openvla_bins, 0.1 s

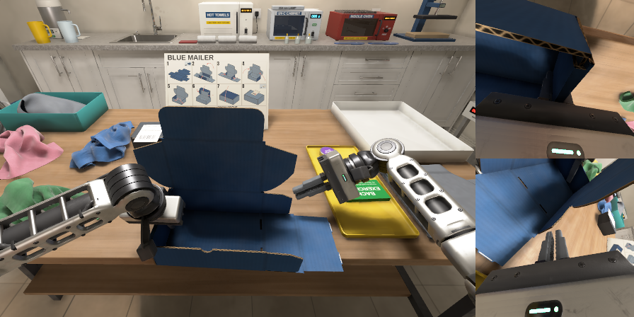R 151 83 561, -86 43 29, -47 -87 -12, 6. L -166 153 541, 2 51 86, -100 -3 4, 9. Base. Camera 1271, 0 -80 -59

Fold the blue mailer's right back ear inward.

126 128 130 148 126 118 18 128 128 128 128 128 128 0 128 128 128
